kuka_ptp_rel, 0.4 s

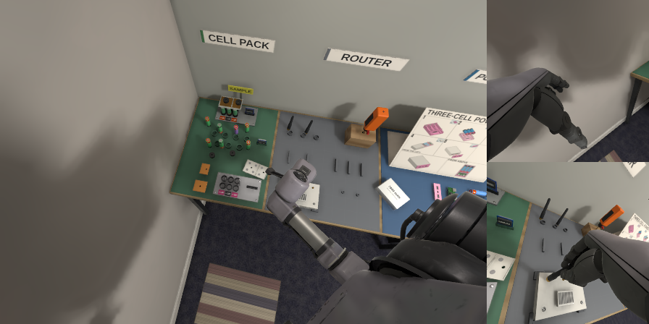R joints -22 -3 103 -40 -76 87, 278 -355 129, 1 1 -100, 17 -98 -1, 2, tips 14 38 124, 21 56 125, 5 53 125, -12 43 56, -28 40 51. L joints -63 8 141 -16 -35 49, 195 293 269, 22 -20 -96, -89 -45 -11, 96, tips 15 12 123, 26 -105 124, 5 -106 125, -16 -106 122, -40 -102 103. Torso joints 675. Base. Camera 202 -37 960, 27 -24 -93, -66 -75 0

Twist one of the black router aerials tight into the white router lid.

R: PTP_REL {A1 11.94, A2 1.45, A3 -8.63, A4 8.39, A5 -26.45, A6 32.50}
R: GRIP(0.0)
R: SET_thumb({thumb_x -1.7, thumb_y -9.6, thumb_z 3.0})
R: SET_index({index_x 1.0, index_y 5.9, index_z 2.0})
R: SET_middle({middle_x 0.0, middle_y 3.6, middle_z 1.1})
L: PTP_REL {A1 -0.25, A2 0.31, A3 -0.06, A4 -0.32, A5 0.18, A6 0.56}
